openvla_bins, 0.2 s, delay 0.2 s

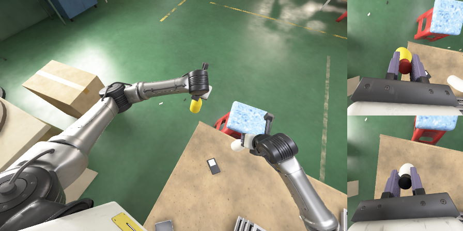R 321 102 563, 7 2 100, 99 13 -7, 25. L 127 -108 633, 22 5 97, 87 43 -22, 25. Base. Camera 883, 0 -46 -89

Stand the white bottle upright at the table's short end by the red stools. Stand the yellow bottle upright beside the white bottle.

138 135 157 128 129 131 2 128 128 128 128 128 128 1 128 128 128
